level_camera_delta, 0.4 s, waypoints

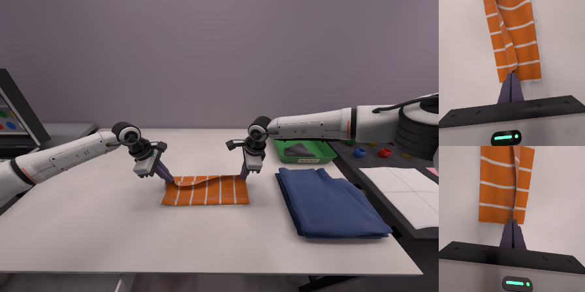R 102 497 395, -8 99 11, 0 -11 99, 2. L -209 497 379, 25 96 10, -1 11 -99, 1. Base. Head 0 40. Camera 1376, 0 64 77, 100 0 0

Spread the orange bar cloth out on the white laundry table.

R500528517499500500498 L500526516499500500499 B500500500
